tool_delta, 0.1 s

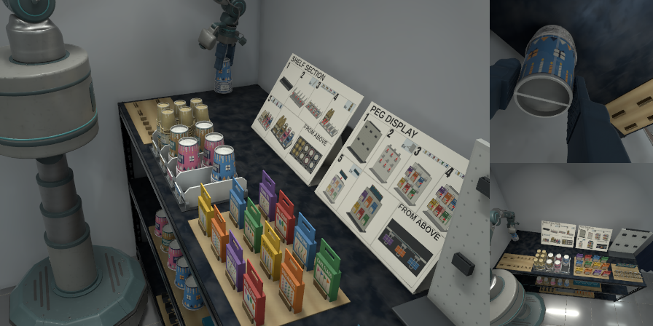R -92 616 1812, -23 97 2, -55 -12 -83, 57. Base. Camera 746, 1 51 86, 100 -2 0

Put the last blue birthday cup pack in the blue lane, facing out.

R493504468500500500498
